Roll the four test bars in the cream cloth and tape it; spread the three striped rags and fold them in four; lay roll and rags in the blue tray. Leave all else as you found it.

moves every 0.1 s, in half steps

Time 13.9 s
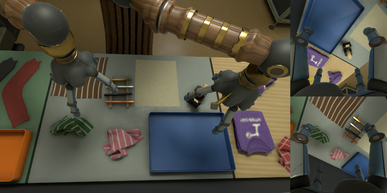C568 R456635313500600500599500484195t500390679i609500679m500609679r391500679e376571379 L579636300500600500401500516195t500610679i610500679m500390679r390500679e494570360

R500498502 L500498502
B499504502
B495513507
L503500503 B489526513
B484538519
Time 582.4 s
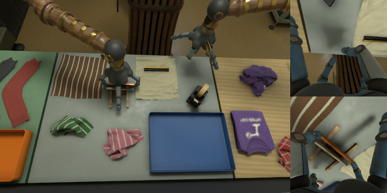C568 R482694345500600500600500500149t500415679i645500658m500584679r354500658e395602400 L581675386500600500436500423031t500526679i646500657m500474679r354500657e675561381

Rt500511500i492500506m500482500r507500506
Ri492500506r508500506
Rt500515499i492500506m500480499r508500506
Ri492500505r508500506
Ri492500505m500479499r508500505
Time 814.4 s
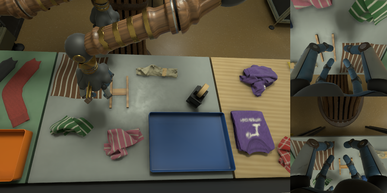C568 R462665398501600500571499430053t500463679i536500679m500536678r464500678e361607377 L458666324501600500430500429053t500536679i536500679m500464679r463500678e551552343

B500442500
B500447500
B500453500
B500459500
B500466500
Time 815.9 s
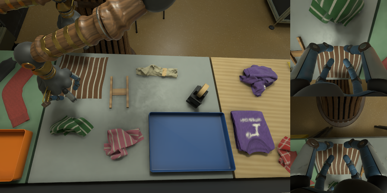C568 R426675397500600500570500429053t500463679i536500679m500536678r464500678e323608379 L422676322501600500429501430053t500536679i536500679m500464679r463500678e512560344

R499568497502504501500 L499568497497504501500e478542506
R501560498500504500500 L500558500497504501500
R501548498501504498500 L500546500497504501500
R500536500 L503534499
R500526500 L501528503
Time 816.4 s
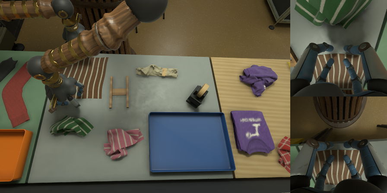C568 R425692396501600501567501426053t500463679i536500679m500536678r464500678e322611383 L422692321501600499426500432053t500536679i536500679m500464679r463500678e508569345

R501520503 L501520503
R501518503 L501516503
R501514503 L502512501
R502508501 L502508501
L501502503
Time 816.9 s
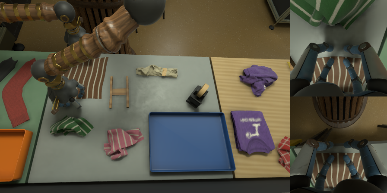C568 R425697396501600501567500426053t500463679i536500679m500536678r464500678e322612384 L422697321501600499426500432053t500536679i536500679m500464679r464500678e507572346

hold
Rr499500501 Lm500499500
R501502503m499501501 Lr499500501
Rt500503500i498500500m499499501r501500501 Lt500498500i498500500m499502500r501500501
R502502501t500505500i496500501m500496501r503500501 L501502503t500496500i496500500m499504500r503500500
R501502498t500505500i496500500m500496500r504500501 L502502505t500496500i496500500r504500500
Rt500505500i495500500m500495500r504500500 L502502505t500496500i495500500m500504500
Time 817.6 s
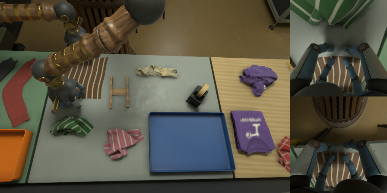C568 R425697395501600501568500426045t500468679i533500679m500533679r467500679e323612384 L422697321501600499426500432046t500533679i533500679m500467678r466500678e507572346

R501502498t500505500i494500500m500495500r505500500 L502502505t500496500i495500500m500503501r503500501
R501502498t500505500i495500500m500495500r504500500 L501500507t500496500i495500500m500503501r503500501
R501502498t500505500i494500500m500495500r504500501 Lt500496500i495500500m500503501r503500501
R501502498t500505500i494500500m500495500r504500501 L502502505t500496500i495500500m500504500r504500500
R501502498t500505500i494500500m500496501r504500501 L502502505t500496500i495500500m500504500r504500500
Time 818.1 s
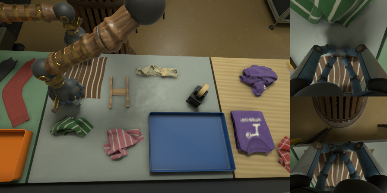C568 R425697394501600501568500426032t500475679i527500679m500526679r473500678e322612384 L422697322501600499426500432036t500527679i527500679m500472679r471500678e507572346

R501502498t500505500i494500500m500495500r504500500 L502502505t500496500i495500500m500504500r504500500
R499502497t500505500i494500499m500495500r505500500 L502502505t500496501i495500500m500504501r504500501
R499502497t500505500i494500499m500495500r505500500 L502502505t500496500i495500500m500504501r503500501
R501502498t500505499i494500499m500495500r504500500 L502502505t500495500i495500500m500504501r504500501
R501502498t500506500i495500500m500495500r504500500 L501502507t500494500i494500500m500505501r504500501e496498498
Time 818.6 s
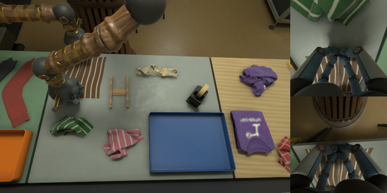C568 R425697393501600501568500426017t500483679i518500679m500519679r481500679e322612383 L422697323501600499426500432022t500521679i520500679m500479679r478500679e507572346

R501502498t500505500i496500500m500495500r504500500 Lt500495500i494500500m500505500r505500500
R501502498t500505500i495500500m500495500r504500500 L502504505t500495500i494500500m499506500r505500500
R501502498t500505500i495500500m500495500r504500500 L503504508t500494499i494500499m499501499r506499499
R498502499t500505500i495500500m500495500r504500500 Lt500495500i494500499r501499499
R498504499t500506499i493500499m500495500r505500500 L502504505t500495500i494500499
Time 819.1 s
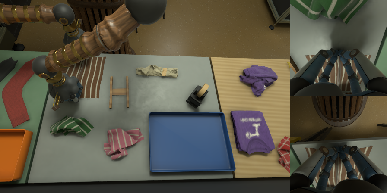C568 R425697392501600501568500426003t500490680i513500680m501512679r486499679e322611383 L422697325500600499426499432010t500512679i511499679m502482679r482503679e507571346

Rt500508500i491500501m499494500r506501500 Lt500495500i494501500
Rt500509499i490500500m499499499r507501499 Lt500494499i493501501
Ri491500498m499494498r505501498 Lt500492500i492501500
Rt500517491i478499489m499479489r519501489 Lt500491499i492501499
Rt500526484i464499478m499466479r531501479 Lt500486492i481502491m499514493r515498493
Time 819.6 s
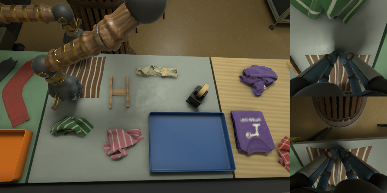C568 R425696392501600502568500426002t500491683i509501683m500513682r487499681e322611383 L421696325500600498426499432009t500509683i508497683m501481679r481502679e507571346

Rt500533478i455499468m500459469r538501471 L505508504t500477484i467503480m499527484r527498484
R502508501i455499469 Lt500471478i456504469m499536476r536498476
R500502500t500532479 L502500505r527499481
R500494500r537502472 L502492505i458503470
R500484500497502501500 L502482505
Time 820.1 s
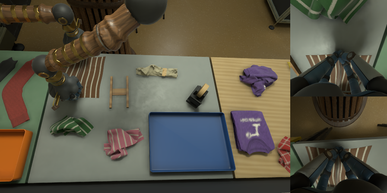C568 R425696391501600502568500426000t500492683i508501683m500511681r488498680e322611383 L422696325501600498426499432002t500508681i506497682m500486677r489501675e508571346

R499474502 L500474504502500501500
R499470502497500501500 L501472503
R499472502 L502472501
R499478502 L499476502503500499500
R499484502 L499482502
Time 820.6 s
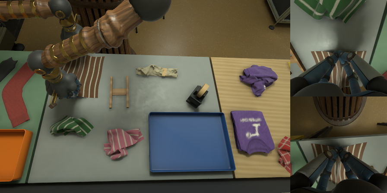C568 R424690391501600500567499426000t500492683i508501683m500511681r488498680e321610382 L422690325500600499426500432002t500508681i506497682m500486677r489501675e510567345

R499490502 L501490503
R501496503
hold
R504500502498500499500
hold
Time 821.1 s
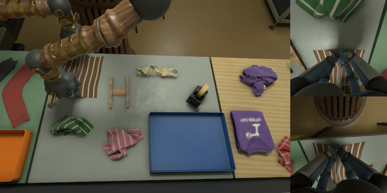C568 R424688391501600500567499426000t500492683i508501683m500511681r488498680e321609382 L422688325501600500426501432002t500508681i506497682m500486677r489501675e510566345

hold
hold
hold
R499500502 L499498502
hold
R499500502
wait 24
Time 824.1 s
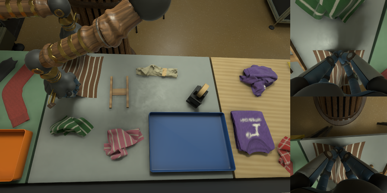C568 R424688391501600499567499426000t500492683i508501683m500511681r488498680e321609382 L421688325501600500426501432002t500508681i506497682m500486677r489501675e509566345

R497486503 L497486501e499488497
R492472503500498500500 L496474500e495484496
R488464504 L493462501e498480495
R485460505 L490458502500498500500e500480496
R485456505 L488456502e498478495
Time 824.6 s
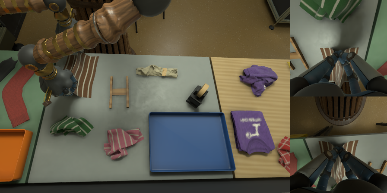C568 R421681392501600499568499426000t500492683i508501683m500511681r488498680e318606381 L420681325501600500427501432002t500508681i506497682m500486677r489501675e509562344

R486458503499498502500 L489456500500498500500e500476496
R486462503 L491460501500498500500
R484464502502496501500 L488464502500498500500
R484466502 L487466501500496500500
R483468504500498500500e483476493 L488466502
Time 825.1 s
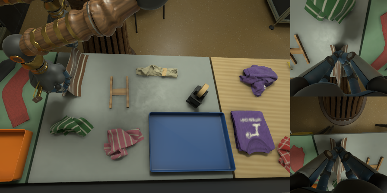C568 R417671392501600500569499428000t500492683i508501683m500511681r488498680e313601380 L417672325501600500428500431002t500508681i506497682m500486677r489501675e509556342

R483468504499498502500 L488468502500498500500
R486472503499498502500 L488470502500498500500
R488478502500498500500 L492476503
R493484501500498500500 L494484504
R497492503 L497490503
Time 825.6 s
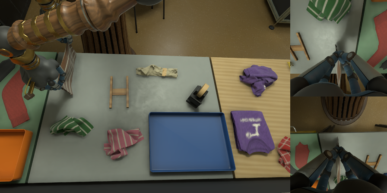C568 R413664392501600499571499429000t500492683i508501683m500511681r488498680e310597379 L414664325501600500429500429002t500508681i506497682m500486677r489501675e507553342

hold
hold
hold
hold
hold
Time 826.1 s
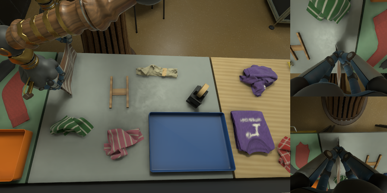C568 R413664392501600499571499429000t500492683i508501683m500511681r488498680e310597379 L413664325501600500429501429002t500508681i506497682m500486677r489501675e507553342

hold
hold
hold
hold
L501498503500498500500
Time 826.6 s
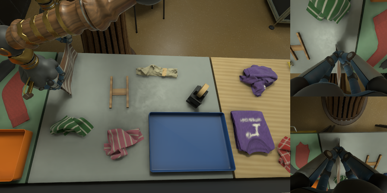C568 R413664392501600499571499429000t500492683i508501683m500511681r488498680e310597379 L413664325501600500429501429002t500508681i506497682m500486677r489501675e507553342

hold
hold
hold
hold
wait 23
R508500501501500503500 L508502501501500503500e508500501
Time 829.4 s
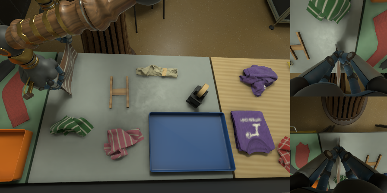C568 R413664392501600499571499429000t500492683i508501683m500511681r488498680e310597379 L413664325501600500430501429002t500508681i506497682m500486677r489501675e507553342

R514504502500500504500 L514504502500500504500
R521508502500500506500 L521508502500500506500
R523512501500500506500 L524512504500500506500
R527514503500500506500 L527514503499500508500
R528514505499500508500 L528514501499500508500
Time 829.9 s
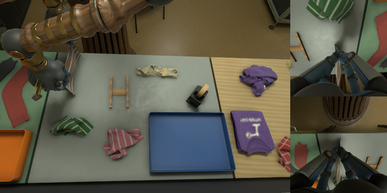C568 R417666392497600500571502429000t500492683i508501683m500511681r488498680e319601375 L417666325496600500430497429002t500508681i506497682m500486677r489501675e515555343

R529516503498500510500m500460470e559498462 L532516502500500511500
R533520503499500513500e571480443 L534518501501500513500
R539522501500500515500e582476439 L536522502500500515500
R539524501500500515500e585480447 L540526502498500514500
R538526503499500513500e578492463 L540526504498500514500
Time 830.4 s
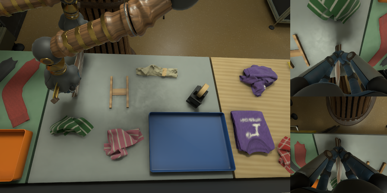C568 R426672392483599500570512429000t500492683i508501683m500511681r488498680e339598362 L427673325484599500431489429002t500508681i506497682m500486677r489501675e530560348

R538526503499500513500e576490469 L537526505501500513500
R536524502499500513500e580482468 L536524502501500513500
R534524501499500513500e574490479 L534524501500500515500
R533526503501500513500e567506491 L533528503498500514500
R532528502501500513500e570496488 L534526501498500514500
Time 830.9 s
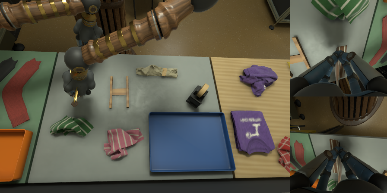C568 R436680392471596500568521429000t500492683i508501683m500511681r488498680e361597356 L436680325471596500433480429002t500508681i506497682m500486677r489501675e544567356

R532526500500500511500e574482483 L532526502500500515500
R532524500500500511500e568490492 L532524502501500513500
R529524503499500513500e561506504 L529524503499500513500
R527522503499500513500e557510509 L527522503499500513500
R525522502500498511500e553508509 L527520503500498511500
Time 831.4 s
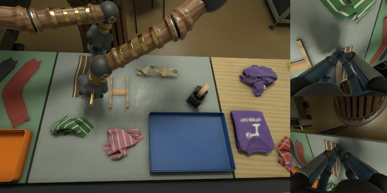C568 R443686392460592500565528429000t500492683i508501683m500511681r488498680e380596355 L444686325460592500435472429002t500508681i506497682m500486677r489501675e556574366

R525520502499498508500e556494502 L527520503500498511500
R527518503500500506500e562480496 L527520503500500511500
R528518501499500508500e558486502 L525518502499500508500e516508518
R526518500501500509500e547500511 L514512502500500506500e501480492
R521514502500500506500 L506504502e489460474
